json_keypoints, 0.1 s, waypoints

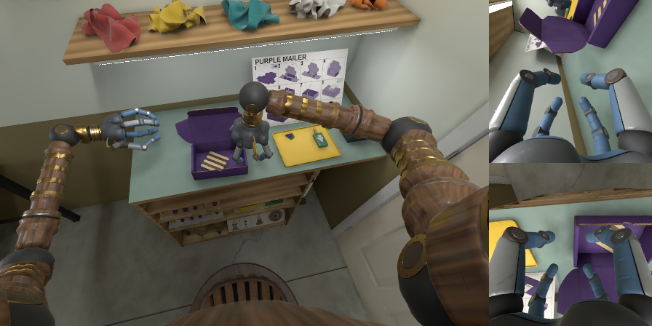R 594 -90 968, 12 1 -99, 70 71 9, 87, tips 0 -54 179, 53 0 179, 0 53 179, -53 0 179. L 733 274 989, 30 -90 -31, -88 -13 -46, 58, tips 0 39 179, 39 0 179, 0 -38 179, -39 0 179. Base. Head -7 57. Camera 106 -8 1644, 53 -7 -84, -13 -99 0
{"right": {"points": [579.7, -90.8, 1086.7, 556.8, -128.0, 962.7, 631.7, -51.7, 972.5], "thumb": [0.0, -53.5, 178.6], "index": [53.1, 0.0, 178.7], "middle": [-0.3, 53.5, 178.7], "ring": [-53.4, 0.2, 178.9]}, "left": {"points": [697.3, 382.5, 1027.0, 699.0, 269.4, 971.3, 767.1, 279.4, 1007.1], "thumb": [0.0, 38.8, 178.9], "index": [38.9, -0.3, 178.9], "middle": [-0.4, -38.4, 179.0], "ring": [-38.5, 0.1, 179.3]}, "base": [0.0, 0.0, 0.000], "head": [-0.128, 0.998]}

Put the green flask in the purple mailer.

{"right": {"points": [616.5, -263.8, 1067.4, 584.4, -303.1, 946.1, 660.0, -226.6, 949.0], "thumb": [0.0, -53.6, 178.6], "index": [52.8, 0.0, 178.7], "middle": [-0.3, 53.6, 178.6], "ring": [-53.5, 0.2, 178.9]}, "left": {"points": [697.0, 382.8, 1026.9, 698.5, 269.6, 971.1, 767.0, 279.7, 1007.0], "thumb": [0.0, 39.0, 178.9], "index": [39.1, -0.3, 179.0], "middle": [-0.4, -38.8, 179.2], "ring": [-38.5, 0.1, 179.5]}, "base": [-0.1, 0.2, 0.000], "head": [-0.114, 0.998]}
